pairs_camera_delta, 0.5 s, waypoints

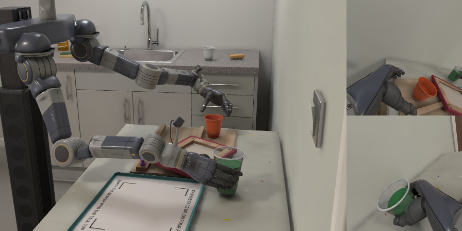R 165 162 1290, 80 23 55, 49 26 -83, 73, tips 15 4 126, 21 94 127, 4 88 126, -12 89 122, -28 91 108. L 180 -23 1823, -15 74 -66, -98 -4 17, 94, tips 15 7 124, 21 -101 126, 4 -102 125, -13 -102 122, -28 -101 104. Base. Camera 646, -2 -95 -31

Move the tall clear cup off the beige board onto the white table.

R: position x=+0 y=+12 z=+2 rotation rx=-0.1 ry=+0.1 rz=+0.1 grip=-14 thumb thumb_x=+2 thumb_y=+11 thumb_z=+0 index index_x=+0 index_y=-2 index_z=+0 middle middle_x=+1 middle_y=-8 middle_z=-1 ring ring_x=+0 ring_y=+0 ring_z=+0 | L: position x=+0 y=+0 z=+0 rotation rx=-0.1 ry=+0.0 rz=+0.0 grip=-1 thumb thumb_x=+0 thumb_y=+1 thumb_z=+0 index index_x=+0 index_y=+0 index_z=+0 middle middle_x=+0 middle_y=+1 middle_z=+0 little little_x=+0 little_y=-1 little_z=+0 | base forward=+0 left=+0 turn_left=+0.0
